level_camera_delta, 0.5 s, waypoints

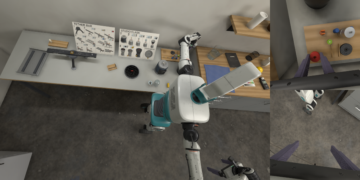R 735 964 -210, 0 100 0, 93 0 36, 128. L 767 1162 974, 0 100 0, -100 0 2, 38. Base. Camera 1218, 12 93 35, 99 -12 0

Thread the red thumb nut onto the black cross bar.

R500500500 L544443410500475500490 B500500500
